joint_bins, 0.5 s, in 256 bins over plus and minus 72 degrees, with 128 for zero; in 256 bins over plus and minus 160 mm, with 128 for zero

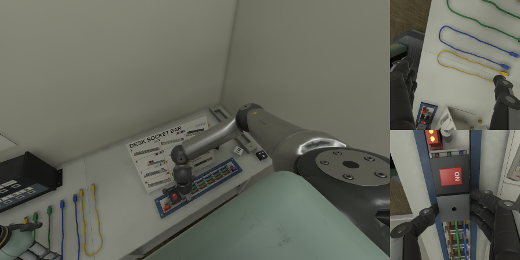R joints 60 31 -105 103 -63 -33 159, 370 -118 47, 3 1 -100, 100 -2 3, 45, tips 0 -33 145, 23 30 147, 0 30 147, -23 30 147. L joints 100 71 -124 117 -66 -7 -32, 402 383 209, -1 -1 -100, 96 26 -1, 126, tips 0 76 145, 23 -74 147, 0 -74 147, -23 -74 147. Torso joints 915. Base. Head -30 50. Camera 123 -37 837, 55 -32 -77, -50 -87 0

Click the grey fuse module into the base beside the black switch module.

128 128 128 128 128 128 128 114 128 122 128 128 135 128 128 135 128 128 135 128 128 128 128 128 128 128 128 255 128 128 128 128 128 128 128 128 128 128 128 128 128 128 128 128 128 128
